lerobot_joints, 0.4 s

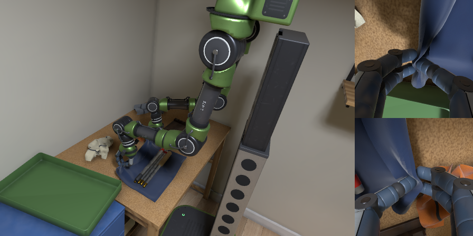R joints -23 1 82 11 -102 31, 440 -75 72, 32 -5 -95, 94 -13 32, 0, tips 0 -5 141, 12 11 145, -12 11 144. L joints -6 1 83 -1 -105 -2, 464 179 74, 32 -5 -94, -94 13 -33, 0, tips 0 11 144, 12 -5 145, -12 -4 147. Torso joints 816. Base. Camera -36 956 939, 25 -81 -52, -92 -37 13
{"right_j1.pos": -22.6, "right_j2.pos": 1.3, "right_j3.pos": 82.0, "right_j4.pos": 10.5, "right_j5.pos": -101.5, "right_j6.pos": 30.8, "right_grip.pos": 0, "right_thumb_x.pos": 0.0, "right_thumb_y.pos": -4.9, "right_thumb_z.pos": 141.5, "right_index_x.pos": 11.5, "right_index_y.pos": 10.6, "right_index_z.pos": 144.5, "right_middle_x.pos": -11.5, "right_middle_y.pos": 11.5, "right_middle_z.pos": 144.3, "left_j1.pos": -6.2, "left_j2.pos": 0.7, "left_j3.pos": 83.1, "left_j4.pos": -0.6, "left_j5.pos": -104.5, "left_j6.pos": -1.8, "left_grip.pos": 0, "left_thumb_x.pos": 0.0, "left_thumb_y.pos": 11.0, "left_thumb_z.pos": 144.0, "left_index_x.pos": 11.5, "left_index_y.pos": -4.7, "left_index_z.pos": 145.3, "left_middle_x.pos": -11.5, "left_middle_y.pos": -3.9, "left_middle_z.pos": 146.8, "t1.pos": 815.9, "forward.pos": 0.0, "left.pos": 0.0, "turn_left.pos": 0.0}

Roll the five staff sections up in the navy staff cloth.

{"right_j1.pos": -20.0, "right_j2.pos": 7.6, "right_j3.pos": 69.6, "right_j4.pos": 11.5, "right_j5.pos": -99.5, "right_j6.pos": 27.4, "right_grip.pos": 0, "right_thumb_x.pos": 0.0, "right_thumb_y.pos": 8.1, "right_thumb_z.pos": 135.5, "right_index_x.pos": 11.5, "right_index_y.pos": -0.2, "right_index_z.pos": 139.7, "right_middle_x.pos": -11.5, "right_middle_y.pos": 0.9, "right_middle_z.pos": 140.2, "left_j1.pos": -6.4, "left_j2.pos": 8.7, "left_j3.pos": 68.0, "left_j4.pos": -0.8, "left_j5.pos": -101.9, "left_j6.pos": -1.4, "left_grip.pos": 0, "left_thumb_x.pos": 0.0, "left_thumb_y.pos": -7.4, "left_thumb_z.pos": 135.0, "left_index_x.pos": 11.5, "left_index_y.pos": 9.0, "left_index_z.pos": 138.5, "left_middle_x.pos": -11.5, "left_middle_y.pos": 13.0, "left_middle_z.pos": 138.0, "t1.pos": 815.9, "forward.pos": -0.1, "left.pos": 0.0, "turn_left.pos": 0.0}
